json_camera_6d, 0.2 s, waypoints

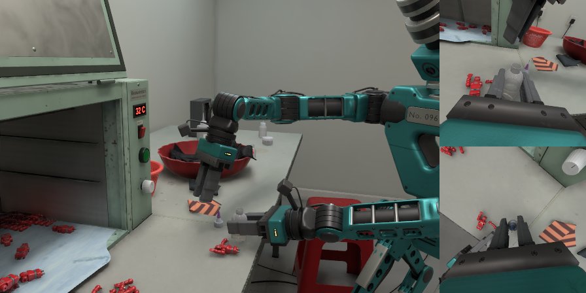R -38 109 861, -28 96 6, -52 -21 83, 22. L 39 175 850, -89 9 45, 43 -20 88, 34. Camera 1150, 1 -97 -23
{"right": {"position": [-0.038, 0.109, 0.861], "rotation": [-0.804, -0.200, -0.560, -0.524, -0.208, 0.826], "gripper": 0.022}, "left": {"position": [0.039, 0.175, 0.850], "rotation": [-0.174, -0.975, -0.140, 0.430, -0.203, 0.880], "gripper": 0.034}}

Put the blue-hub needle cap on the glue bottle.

{"right": {"position": [0.001, 0.106, 0.846], "rotation": [-0.805, -0.197, -0.560, -0.524, -0.207, 0.826], "gripper": 0.017}, "left": {"position": [0.039, 0.175, 0.850], "rotation": [-0.174, -0.975, -0.140, 0.430, -0.203, 0.880], "gripper": 0.028}}
